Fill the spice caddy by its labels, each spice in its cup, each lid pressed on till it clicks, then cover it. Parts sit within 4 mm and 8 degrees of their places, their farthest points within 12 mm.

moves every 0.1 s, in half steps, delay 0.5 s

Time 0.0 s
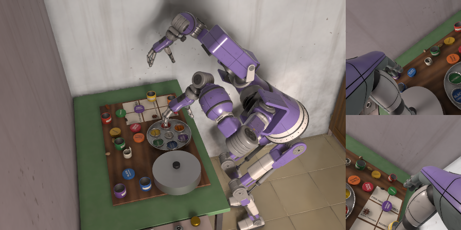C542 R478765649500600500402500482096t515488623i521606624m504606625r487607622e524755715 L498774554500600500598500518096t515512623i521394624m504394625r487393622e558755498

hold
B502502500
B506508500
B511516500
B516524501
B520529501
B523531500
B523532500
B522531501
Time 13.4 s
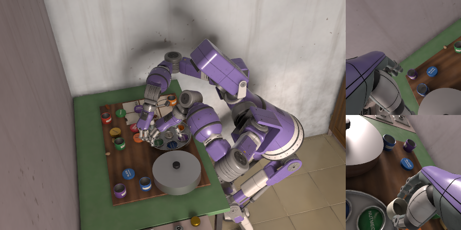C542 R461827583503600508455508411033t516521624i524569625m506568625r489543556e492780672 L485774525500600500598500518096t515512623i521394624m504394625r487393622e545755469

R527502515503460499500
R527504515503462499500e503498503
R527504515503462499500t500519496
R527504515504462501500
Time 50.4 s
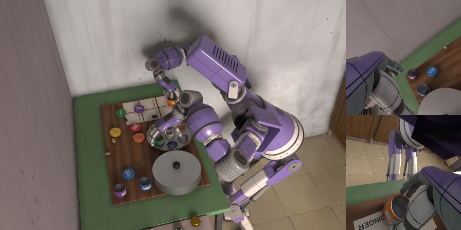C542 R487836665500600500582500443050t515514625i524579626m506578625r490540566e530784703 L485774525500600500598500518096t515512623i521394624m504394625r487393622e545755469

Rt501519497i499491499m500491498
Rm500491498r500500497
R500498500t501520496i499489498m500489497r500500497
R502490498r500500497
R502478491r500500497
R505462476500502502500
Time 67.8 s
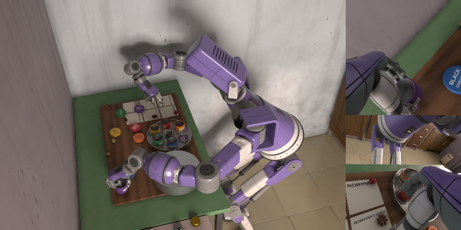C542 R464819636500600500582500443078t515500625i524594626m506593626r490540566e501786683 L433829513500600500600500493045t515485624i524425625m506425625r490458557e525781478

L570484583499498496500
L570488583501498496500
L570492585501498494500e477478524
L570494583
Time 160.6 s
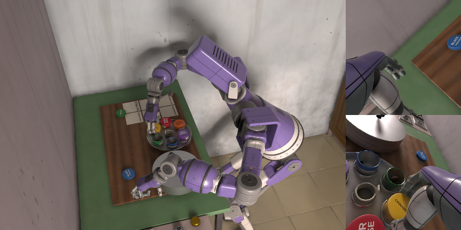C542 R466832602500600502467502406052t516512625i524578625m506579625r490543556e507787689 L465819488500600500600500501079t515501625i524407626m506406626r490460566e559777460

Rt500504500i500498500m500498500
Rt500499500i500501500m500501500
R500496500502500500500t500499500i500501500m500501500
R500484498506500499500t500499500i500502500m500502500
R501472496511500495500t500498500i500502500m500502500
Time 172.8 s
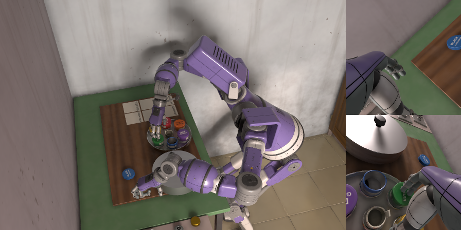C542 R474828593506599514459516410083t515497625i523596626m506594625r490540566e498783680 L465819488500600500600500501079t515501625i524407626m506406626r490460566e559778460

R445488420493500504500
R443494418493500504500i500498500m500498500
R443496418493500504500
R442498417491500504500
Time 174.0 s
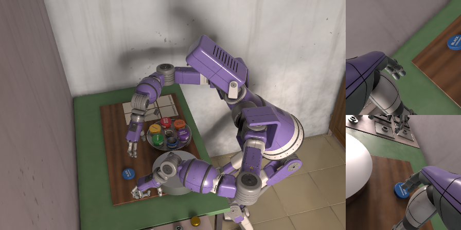C542 R447822552503600506459507409091t515494625i524599625m506600625r490540566e482781640 L465819488500600500600500501079t515501625i524407626m506406626r490460566e559777460

R485530481497500503500
R492516492
hold
R500500500
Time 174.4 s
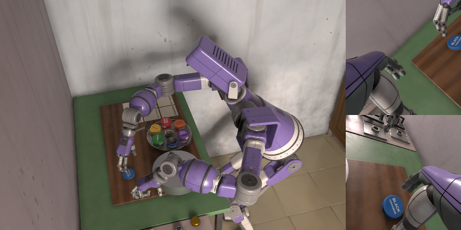C542 R437831539501600501459502409091t515494625i524599625m506600625r490540566e481786625 L465819488500600500600500501079t515501625i524407626m506406626r490460566e559777460

hold
R500502500t500502500i500497500m500497500
R502512500t500508500i500492500m500492500
R506524499t500511500i500488500m500488500
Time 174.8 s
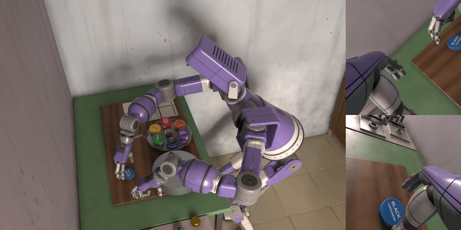C542 R435835536500600500459500409091t515494625i524599625m506600625r490540566e482789622 L465819488500600500600500501079t515501625i524407626m506406626r490460566e559777460

R506532499t500510500i500489500m500488500
R504532499t500510500i500488500m500488500
R502522500t500510500i500488500m500488500
R502512500t500510500i500490500m500489500
Rt500498500i500499500m500499500
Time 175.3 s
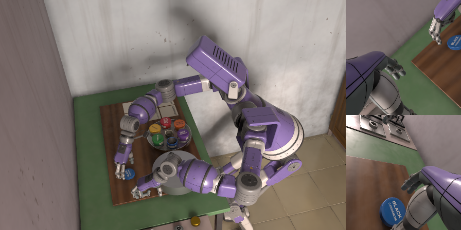C542 R436838536500600500459500409071t515503625i524589625m506589625r490540566e482790622 L465819488500600500600500501079t515501625i524407626m506406626r490460566e559777460

R500504500t501504499i499498499m500499499
Rt501511499i499496499m500496498r500500497
Rt501515499i499494500m500494499
Ri499494499r500500497
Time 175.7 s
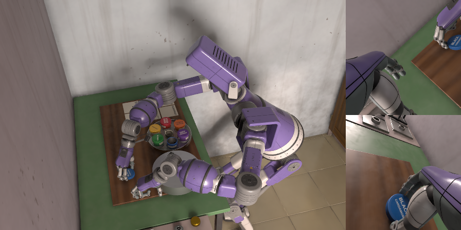C542 R436842536500600500459500409053t515510625i524578626m506579626r490540566e482793622 L465819488500600500600500501079t515501625i524407626m506406626r490460566e559777460

Rt501516499i499491499m500492499r500500497
R500500500
R502488502r500501497e496486501
R505474505502500500500
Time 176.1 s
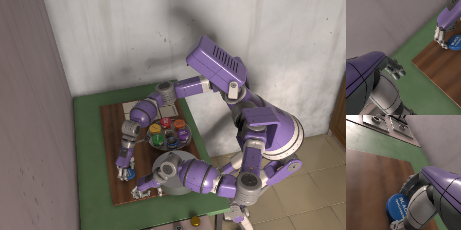C542 R436842536500600500459500409053t515511624i524578625m506578625r490540563e482793622 L465819488500600500600500501079t515501625i524407626m506406626r490460566e559777460

R518454516504496499500r500501497
R533442528504492499500
R553442544505490497500
R568450557509486496500r500501498
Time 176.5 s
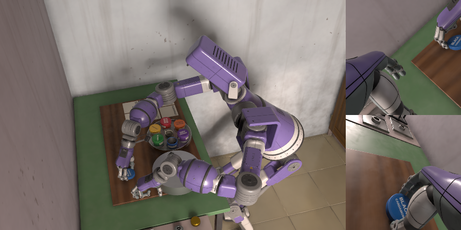C542 R437841536500600500459500409052t515511625i524578625m506578625r490540560e482792622 L465819488500600500600500501079t515501625i524407626m506406626r490460566e559777460

R578464565511484495500e501470567
R581476568511482495500
R583488568513482495500
R585496569513482495500
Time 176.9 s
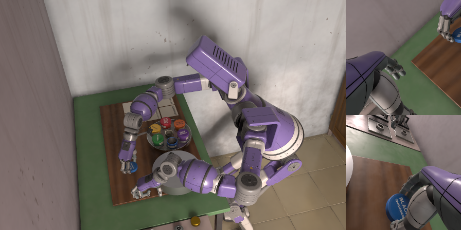C542 R443831541501600503463503407052t515511625i524578625m506578625r490541557e481786630 L465819488500600500600500501079t515501625i524407626m506406626r490460566e559777460

R585500569513484495500
R585500569513484495500e517490556
R575500561511484495500e517488547
R565502551509486496500e515490538
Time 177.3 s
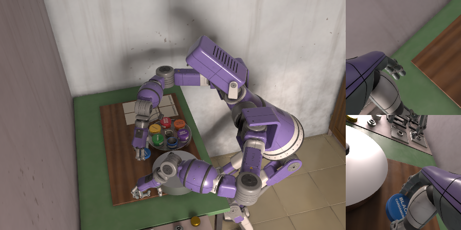C542 R460825556502599511475511404052t515511625i524578625m506578625r490542556e482782645 L465819488500600500600500501079t515501625i524407626m506406626r490460566e559777460

R550504540508490498500
R530502526506494499500
R515500513
R505500505502498498500t500516498i500492499r500501500
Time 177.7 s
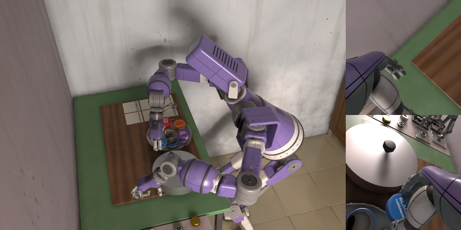C542 R478825570502598520487520403052t515511625i524578625m506578625r490542556e486780658 L465819488500600500600500501079t515501625i524407626m506406626r490460566e559777460

hold
hold
R510512498
R518524498
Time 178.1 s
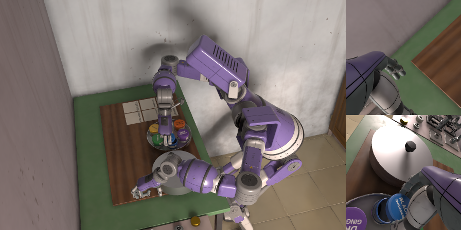C542 R485825577501597524492524403052t515511625i524578625m506578625r490542556e488779662 L465819488500600500600500501079t515501625i524407626m506406626r490460566e559777460

R516526500
R506518501
R501512506
R501508512498500500500
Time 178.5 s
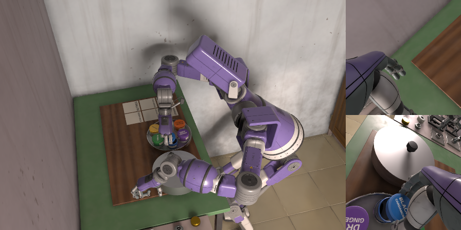C542 R486826577502597524493524403052t514511624i524578625m506578625r490543556e488780662 L465819488500600500600500501079t515501625i524407626m506406626r490460566e559777460

R501506512486500501500
R500506510474500502500
R500508508470500503500
R499508504470500503500
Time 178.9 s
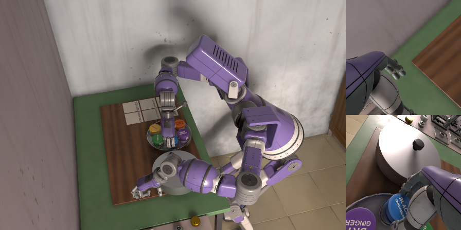C542 R488830577502597524493524403052t514511624i524578625m506578625r490543556e488782663 L465819487500600500600500501079t515501625i524407626m506406626r490460566e559777460

R500506502480500500500
hold
hold
hold
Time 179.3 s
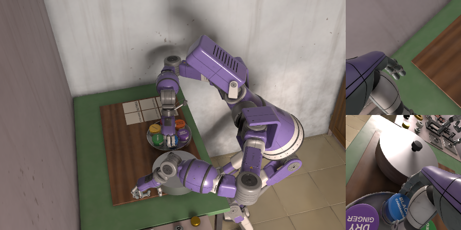C542 R488832579500600509493509401052t514511624i524578625m506578625r490543556e493787672 L465819488500600500600500501079t515501625i524407626m506406626r490460566e559777460

hold
Rt502515498
Rt501511500i499494500m500495499
Rt500503500i500498500m500498500
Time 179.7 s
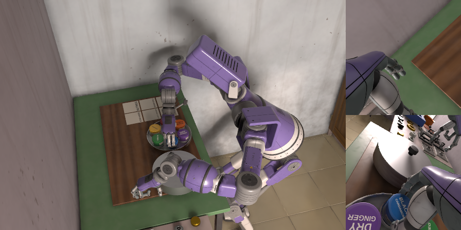C542 R488832578500600500493500400052t514511624i524578625m506578625r490543556e496789676 L465819487500600500600500501079t515501625i524407626m506406626r490460566e559777460

R500502498t499500500i500501500m500501500
Rt500499500i500502500m500502500
R500496500t500499500i500502500m500502500
R500484498506500501500t500498500i500502500m500502500
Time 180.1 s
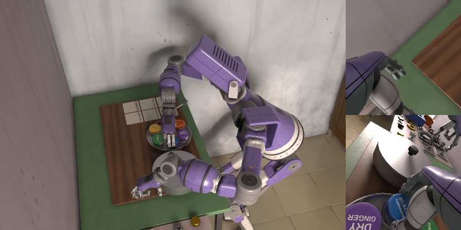C542 R488832578500600500493500400052t515510625i524578626m506578625r490543556e496789676 L465819488500600500600500501079t515501625i524407626m506406626r490460566e559777460

R500472498512500499500t500495500i500507500m500507500r500499502
R502466508520500498500t500494500i500509500m500509500r500498506
R503468522524500499500t501497500i499507500r500497507
R504484538520500500500r500498506e500470502
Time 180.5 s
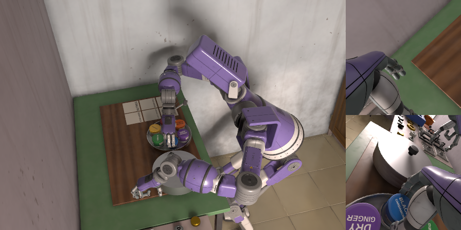C542 R488832578500600501493501400057t514508624i524580626m506580626r490543556e496789676 L465819488500600500600500501079t515501625i524407626m506406626r490460566e559777460

R504502546512500499500r500499504
R502516536506500499500r500500503
R500526520
R500528508
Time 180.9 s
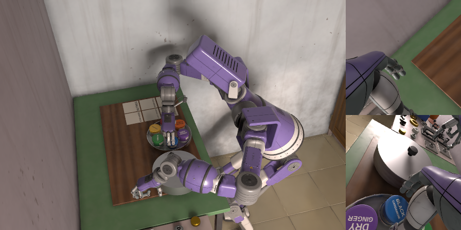C542 R488826581501599513493513401070t514503625i524588626m506588626r490541561e493783672 L465819487500600500600500501079t515501625i524407626m506406626r490460566e559777460

R502530508
R500534510
R500536510i500502500m500502501
hold
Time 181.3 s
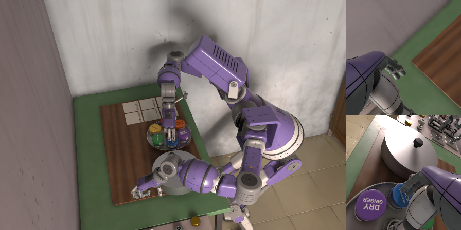C542 R489828588501598518493518402070t515504624i524589626m506589625r490540565e495782676 L465819488500600500600500501079t515501625i524407626m506406626r490460566e559777460

hold
R500532508i500499501m500501501
R500516502t500501500i500498501m500500501
R500500498t500505500i500495501m500498501
